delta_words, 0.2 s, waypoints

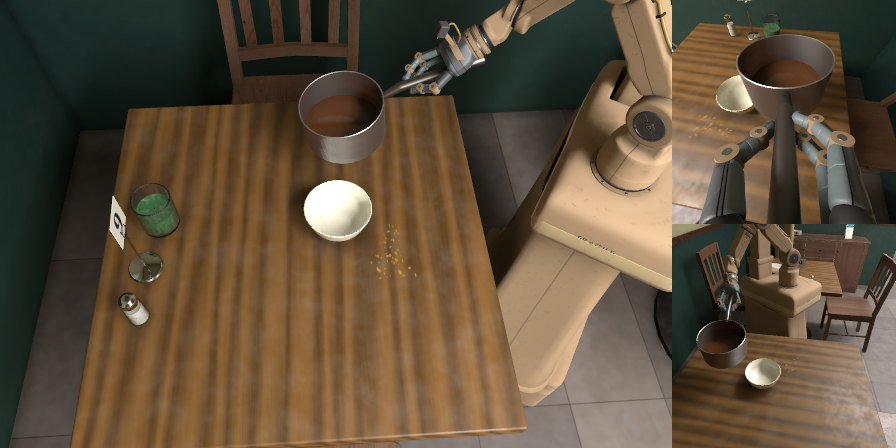R 153 799 804, -79 58 -18, -24 -2 97, 9, tips 0 -13 122, 10 14 123, -10 5 123. Camera 1032, 0 86 52, 100 0 0

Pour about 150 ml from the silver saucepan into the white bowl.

R right 6 up 26 near 39 tipaway 2 ccw 3 tipright 8 close 9t500522487i500481491m500484491
